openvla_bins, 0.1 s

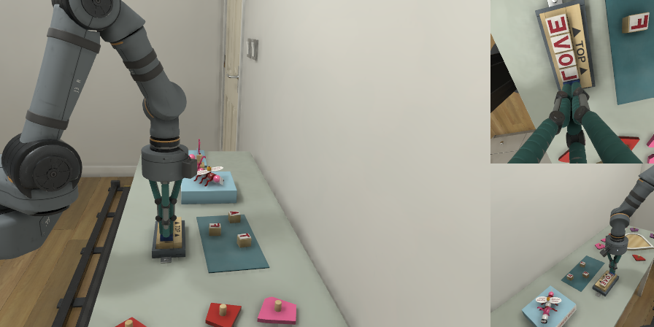R -183 155 901, -5 95 32, 77 -17 62, 2. Camera 508, 5 -95 -32

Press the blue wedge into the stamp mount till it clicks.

128 131 129 128 128 128 0
